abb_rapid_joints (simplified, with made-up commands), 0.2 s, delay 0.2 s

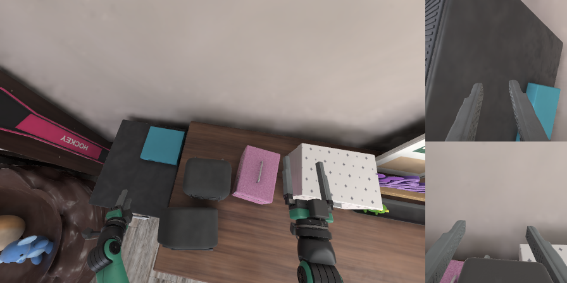R joints 5 -22 142 0 -38 7, 376 -232 1025, 99 -9 -14, -10 -99 -11, 80. L joints 34 -20 108 14 -46 -112, 292 344 748, 65 23 -73, 70 20 69, 34. Torso joints 267. Base. Camera 256 2 1478, 36 1 -93, 3 -100 0
T_ROB_R: MoveAbsJ [4.8,-22.2,142.3,-0.3,-38.2,6.6], v10, fine, tool0;
T_ROB_R: g_MoveTo 80.0;
T_ROB_L: MoveAbsJ [33.5,-20.1,107.9,13.6,-45.9,-112.4], v10, fine, tool0;
T_ROB_L: g_MoveTo 34.0;
Set_torso [267.2];
Set_base [0.0,0.0,0.0];

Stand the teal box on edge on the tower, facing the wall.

T_ROB_L: MoveAbsJ [17.0,-5.4,95.3,10.1,-46.8,-109.3], v400, fine, tool0;
Set_base [0.1,-0.1,0.0];
